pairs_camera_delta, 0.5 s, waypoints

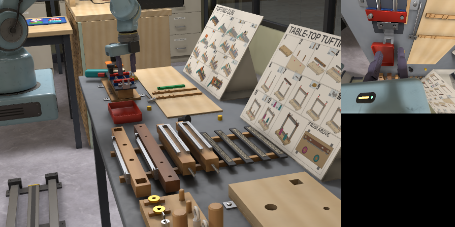R -127 -146 1492, 7 95 31, 86 -22 47, 35. Base. Camera 1218, -4 -94 -33

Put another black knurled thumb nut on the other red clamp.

position x=+38 y=+25 z=-49 rotation rx=-2.9 ry=-41.7 rz=-15.7 | base forward=+0 left=+0 turn_left=+0.0
